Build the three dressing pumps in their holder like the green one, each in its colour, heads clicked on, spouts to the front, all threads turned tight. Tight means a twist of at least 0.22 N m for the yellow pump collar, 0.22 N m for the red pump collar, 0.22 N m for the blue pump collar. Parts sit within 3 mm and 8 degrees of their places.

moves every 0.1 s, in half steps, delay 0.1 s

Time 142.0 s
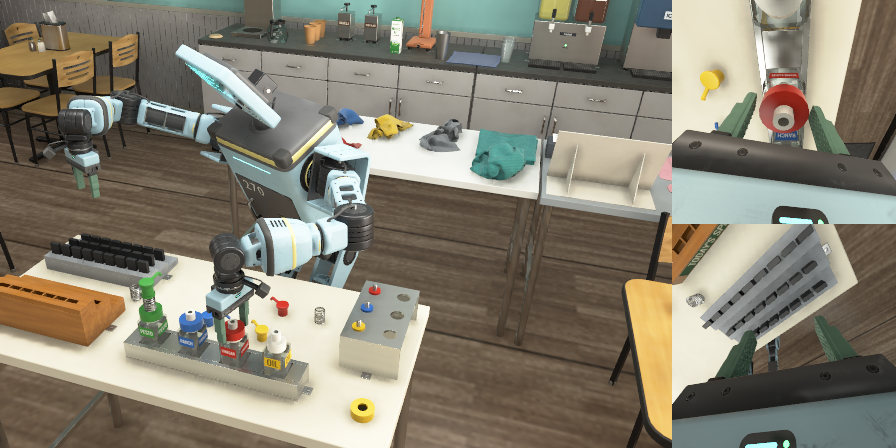C530 R323704647500600501425500566075e331665722 L446733526500600500454500411067e516678559

L500500500500394500500
L500500500500394500500e498494500
L500500500500394500500
L500500500500394500500
L500500500500398500500
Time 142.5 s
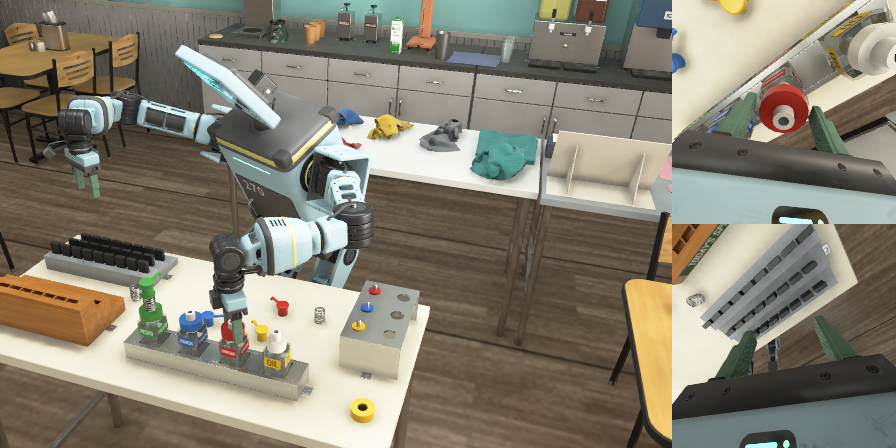C530 R323704647500600500425500566075e331665722 L446733526500600500559500419067e516677559

L500500500500410500500
L500500500500426500500e502490502
L500500500500456500500
hold
hold
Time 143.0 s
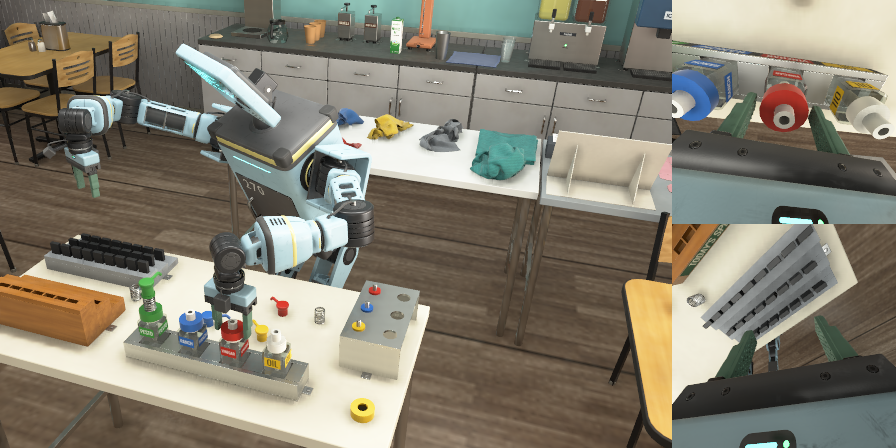C530 R323705647500600501425500566075e331664722 L446733526499600500592501462067e516676560

L500500500498500500485
hold
hold
hold
L500500500502504500500
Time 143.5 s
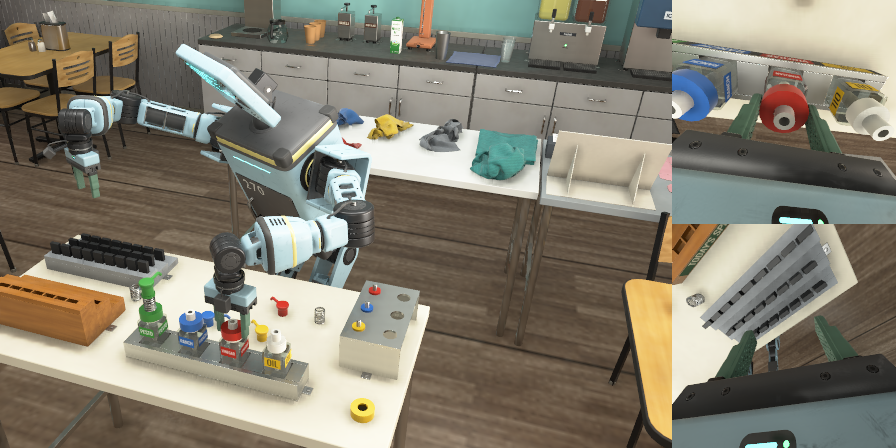C530 R323704647500600501425500566075e331664722 L446733526500600500592500462054e516676560

L500502500502518500500
L500502500500536498500
L500504500500566500500
L500504500500594500500
L500502500500606500500
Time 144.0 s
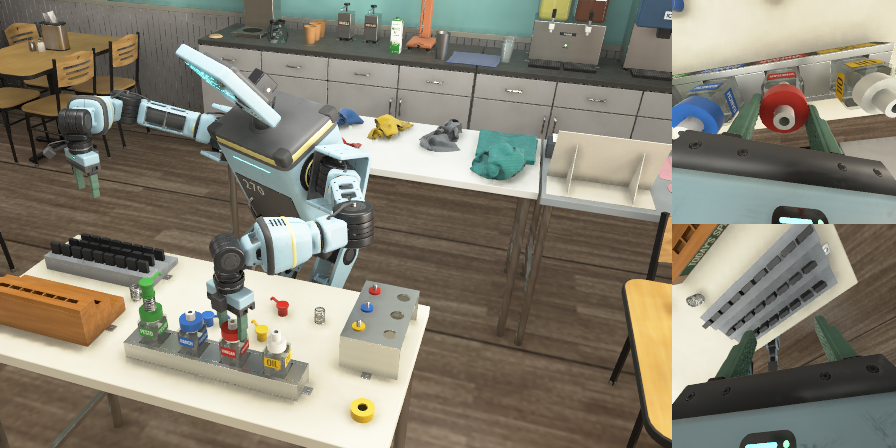C530 R323704647500600500425500566075e331664722 L446733526500600500564500423054e516677559

L500502500500610500500
L500502500500610500500e502500500
L500502500502610500500
L500502500502610500500
L500502500500610500500
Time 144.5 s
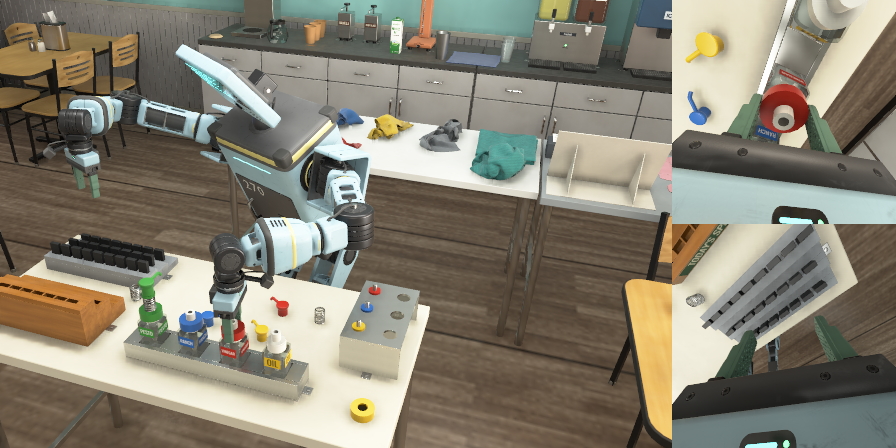C530 R323704647500600500425500566075e331665722 L446733526500600500466500406054e516678559

L500502502500608500500
L500502500500608500500e500498500
L500502500502610500500
L500502502502610498500
L500500502500610500500
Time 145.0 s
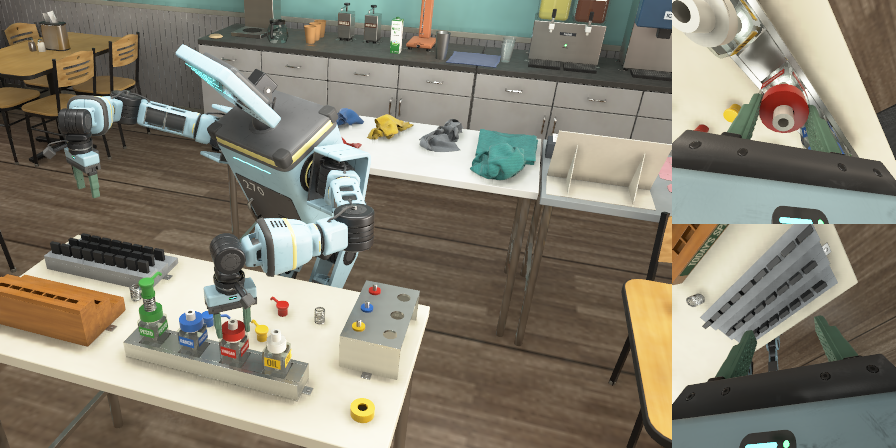C530 R323704647500600501425500566075e331665722 L446733526500600500404500471054e516679559

L502500500500610500500
L500500500500610500500e500498500
L500500500500606500500
L500500500500594500500
L500500500500578498500
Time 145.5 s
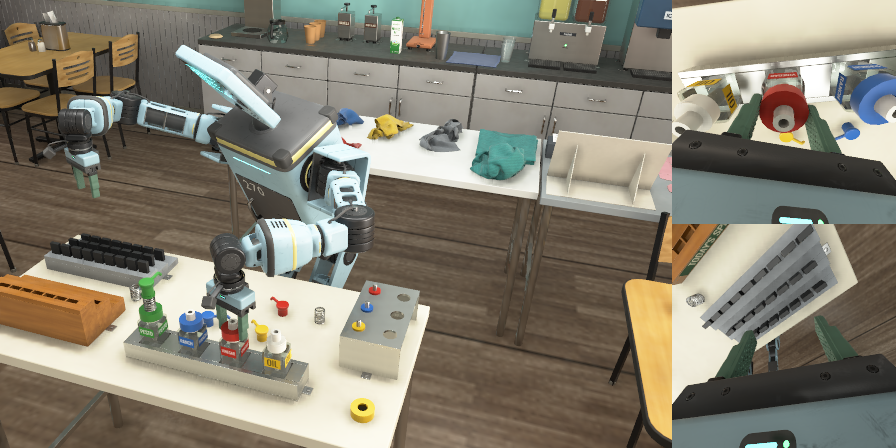C530 R323704647500600501425500566075e331665722 L446733526499600500431500572054e516680559

L500500500500546498500
hold
hold
hold
L500500500500500500512
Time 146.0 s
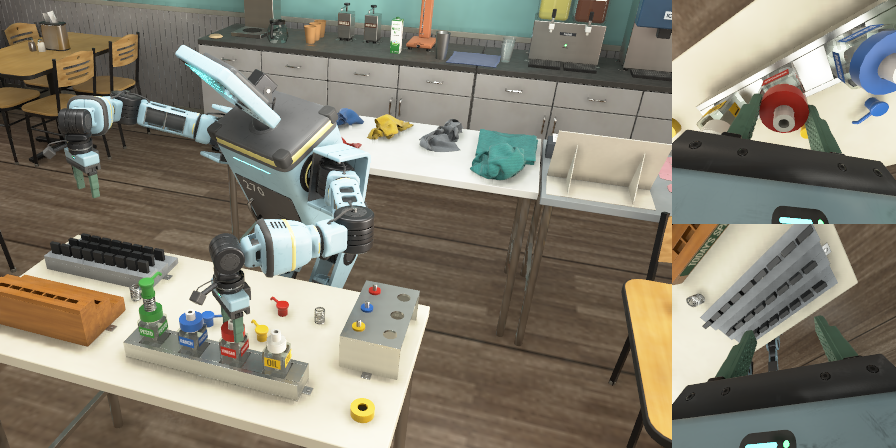C530 R323704647500600501425500566075e331665722 L446733526500600500447500585054e516680559

hold
hold
hold
L500500500500482500500
L500500500500454500500
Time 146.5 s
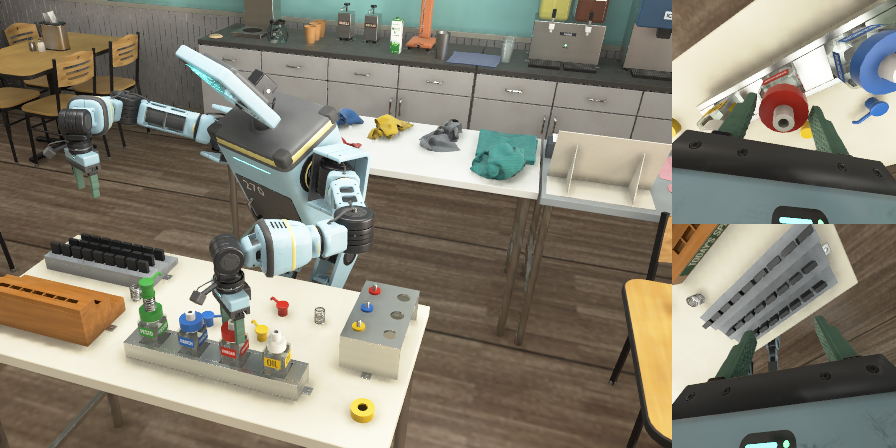C530 R323704647500600501425500566075e331665722 L446733526500600500445500584066e516680559

L500500500500428500500e504492502
L500500500500408500500
L500500500500398500500
L500500500500394500500
L500498500500394500500
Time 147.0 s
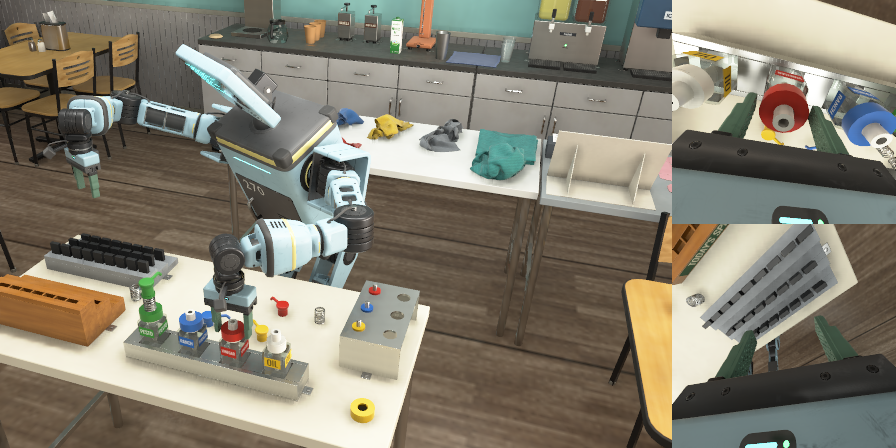C530 R323705647500600501425500566075e331665722 L446733526500600500400500510066e516679559

L500500500500396500500e500496500
L500502500498394500500
L500500500498394500500
L500498500500396500500e504492502
L500500500500396500500
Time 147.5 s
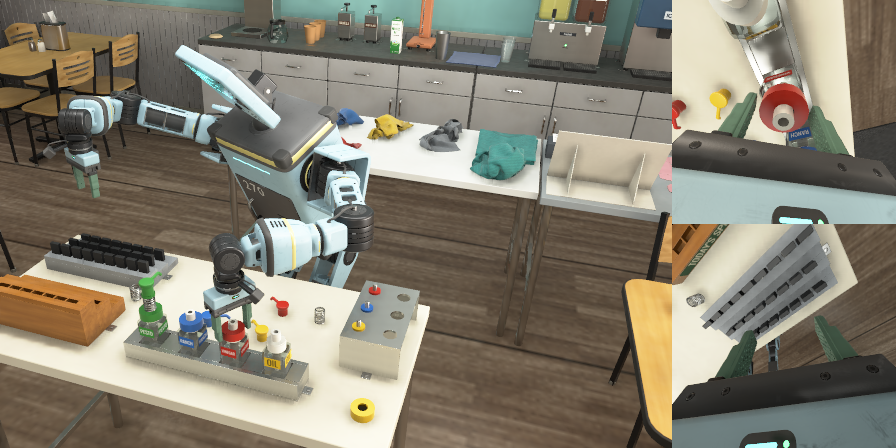C530 R323704647500600500425500566075e331665722 L446733526500600500438500422066e516678559

L500500500500396500500
L500502500500396500500
L500500500500394500500
L500500500498396500500e498494500
L500500500498396500500
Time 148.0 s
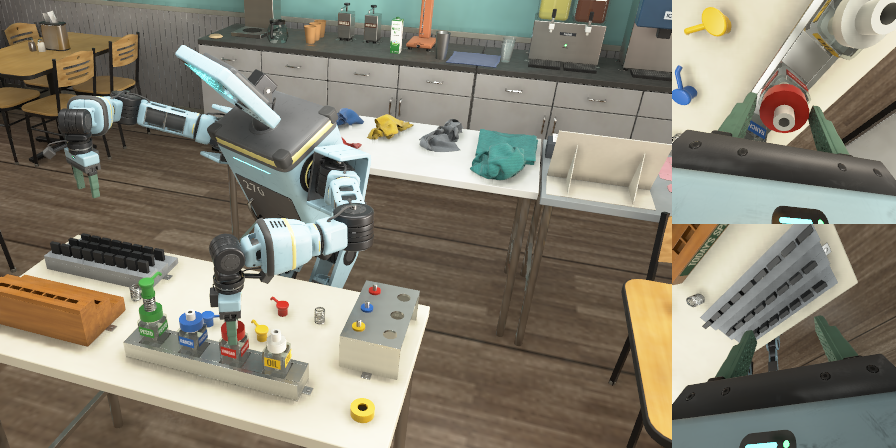C530 R323704647500600501425500566075e331665722 L446733526500600500522500403066e516678559

L500498500500396500500
L500500500500402500500
L500500500500414500500e498494500
L500500500500440500500
L500500500500472500500
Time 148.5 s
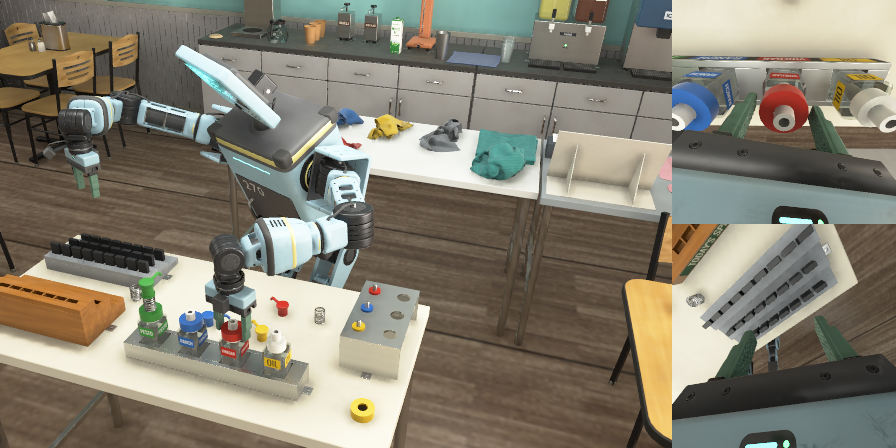C530 R323705647500600501425500566075e331665722 L446733526500600500591500459066e516677559

hold
hold
L500500500500502500484
hold
L500500500500500500500
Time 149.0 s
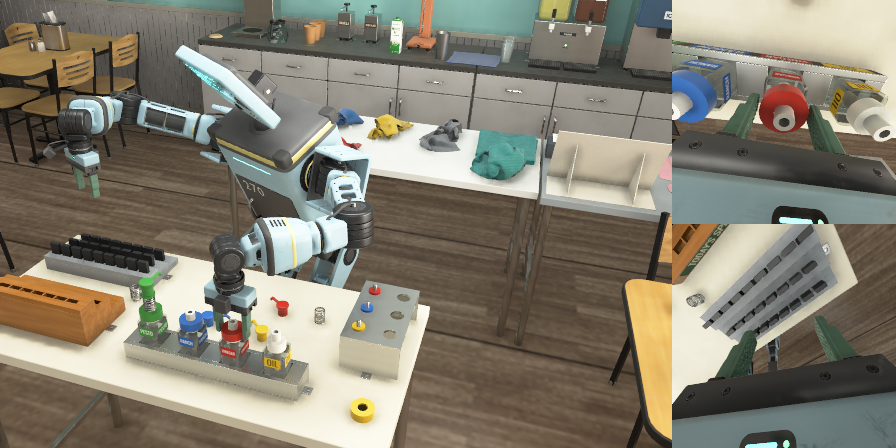C530 R323704647500600501425500566075e331665722 L446733526500600500592500461055e516677559

hold
L500500500500508500500
L500502500500524500500
L500504500500552500500
L500504500500584500500
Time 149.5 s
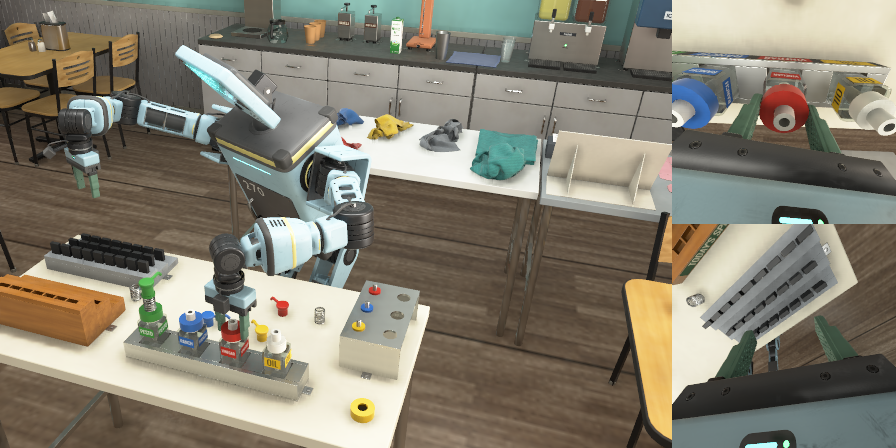C530 R323704647500600500425500566075e331665722 L446733526500600500582500443054e516677559

L500504500500602500500e500500500
L500502500500608500500
L500502500500610500500
L500502500502608500500
L500502500502610500500
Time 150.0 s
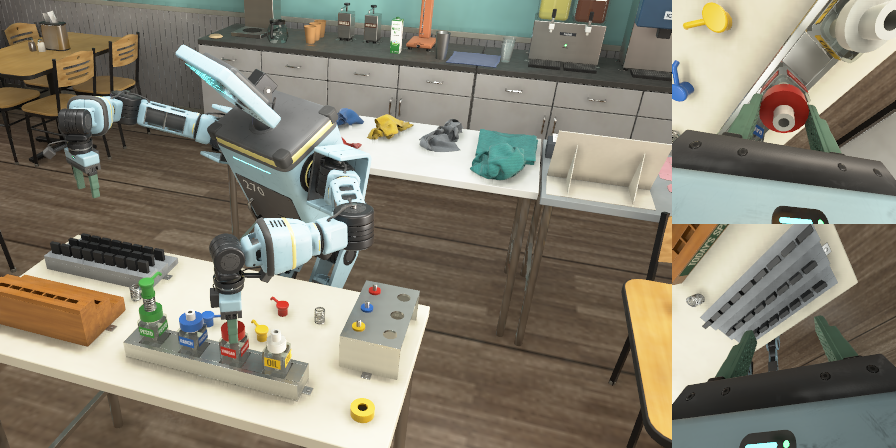C530 R323705647500600501425500566075e331665722 L446733526500600500507500400054e516678559

L500502502502610500500e500498500
L500502502502610500500
L500502502502608500500
L500502500502610500500
L500502500502610498500
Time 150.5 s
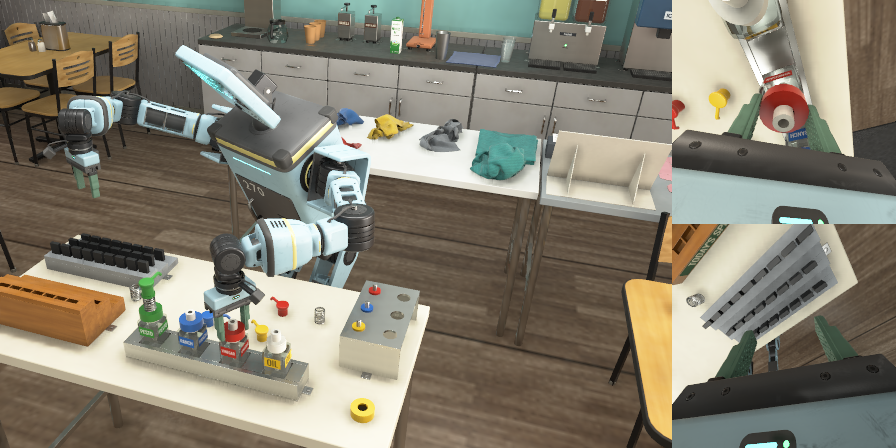C530 R323704647500600501425500566075e331665722 L446733526499600500412499452054e516679559

L502502502502610498500e498500500
L502502502500608500500
L502500500502608500500
L500500500502610498500
L500500500500602498500e496496499
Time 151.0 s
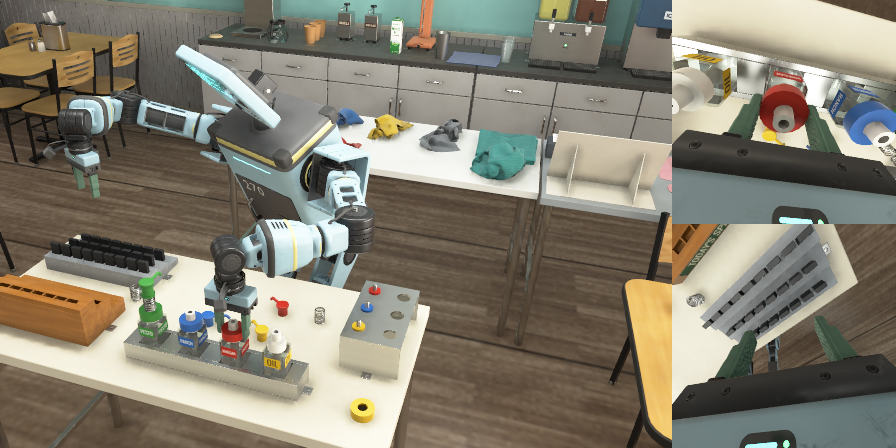C530 R323705647500600501425500566075e331665722 L446733526499600500414499551054e516680559

L500500500500588500500
L500500500500566500500
L500500500500534500500
hold
hold
